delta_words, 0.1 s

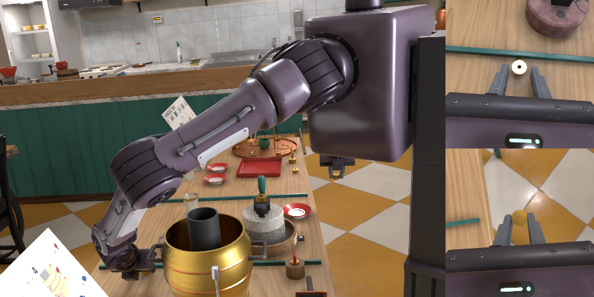R 337 565 1371, 9 87 49, 98 0 -18, 24. L -270 625 986, 8 70 71, 99 0 -11, 34. Base. Camera 651, -3 30 95, 100 10 0

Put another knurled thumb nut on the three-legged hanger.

R right 0 tipaway 0 close 10 L right 1 down 7 away 7 tipaway 0 B500500500
